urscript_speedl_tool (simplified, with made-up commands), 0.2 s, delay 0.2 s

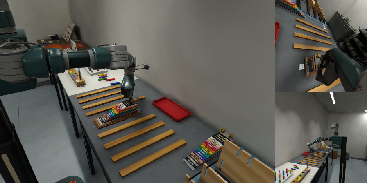R -39 513 863, -1 100 -1, -6 -1 -100, 12, tips 17 28 107, 18 66 108, 6 43 74, -10 40 67, -22 39 60. Base. Camera 598, 0 47 88, 100 0 0

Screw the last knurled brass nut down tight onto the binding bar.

speedl(in_tool([0.000, 0.000, 0.000, 0.00, 0.00, 0.00]), a=5)
rq_move(245)
set_thumb([0.000, 0.015, 0.000])
set_index([0.000, -0.017, 0.000])
set_middle([0.000, 0.000, 0.000])
set_ring([0.000, 0.000, 0.000])
set_little([0.000, 0.000, 0.000])
set_base([0.000, 0.000, 0.00])
